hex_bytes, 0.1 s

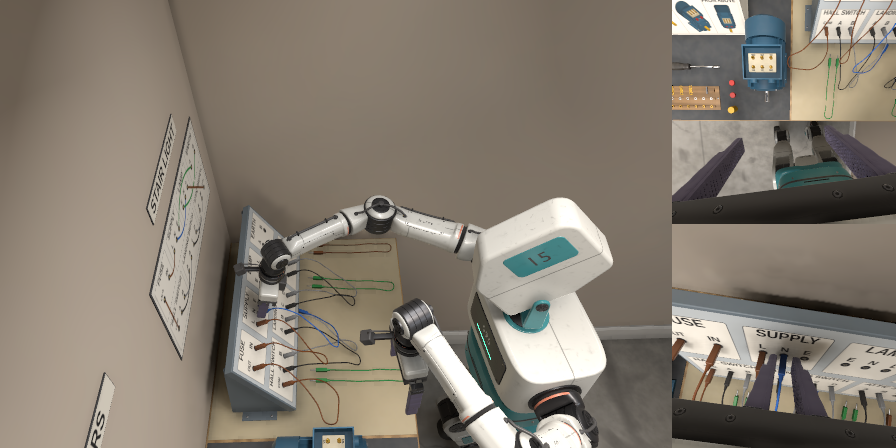R -242 1402 877, -25 97 -1, -3 1 100, 24. L 121 1198 562, 0 100 0, -17 0 99, 128. Base. Camera 2427, -2 76 65, 100 2 0

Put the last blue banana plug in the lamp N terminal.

7D280379C800800800D0C800800800800800800000800800800
